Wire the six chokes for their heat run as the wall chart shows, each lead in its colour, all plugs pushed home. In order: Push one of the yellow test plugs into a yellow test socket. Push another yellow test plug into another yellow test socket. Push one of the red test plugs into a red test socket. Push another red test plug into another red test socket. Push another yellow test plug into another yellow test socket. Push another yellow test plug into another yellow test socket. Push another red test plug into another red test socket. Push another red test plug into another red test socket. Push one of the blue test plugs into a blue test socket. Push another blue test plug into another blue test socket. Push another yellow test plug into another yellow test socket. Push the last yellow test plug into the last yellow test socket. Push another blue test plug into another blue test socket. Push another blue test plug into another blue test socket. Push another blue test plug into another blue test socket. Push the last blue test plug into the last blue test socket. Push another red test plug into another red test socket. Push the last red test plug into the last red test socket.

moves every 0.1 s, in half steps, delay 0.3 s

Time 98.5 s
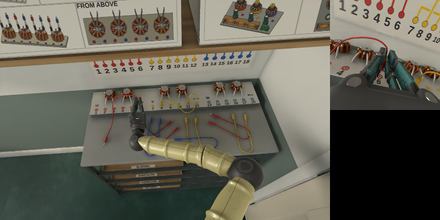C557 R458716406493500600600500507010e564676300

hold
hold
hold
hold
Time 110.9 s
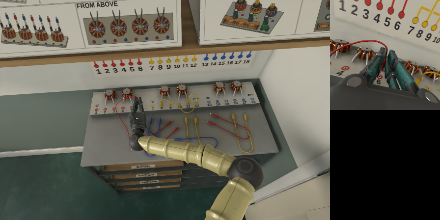C557 R458716406493500600600500507010e564676300

R502504501
R502508504
R502510504
R500508503
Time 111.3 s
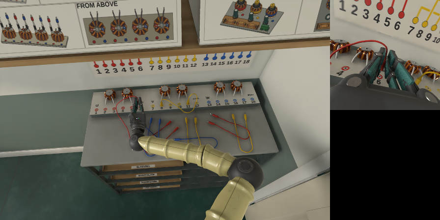C557 R458716406493500600600500507010e564676300

R500508500
R500510500
R500510500
R500510500
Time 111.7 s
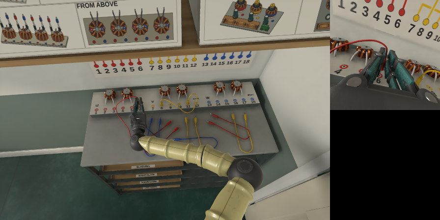C557 R459718407493500600600500507010e564678300

R500510500
R500512500
R500512500
R500514500
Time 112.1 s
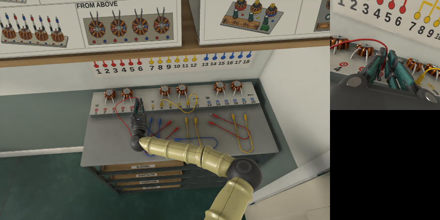C557 R459720407493500600600500507010e564679300

R500516500500500500500
R500516500
R500518500
R499522502
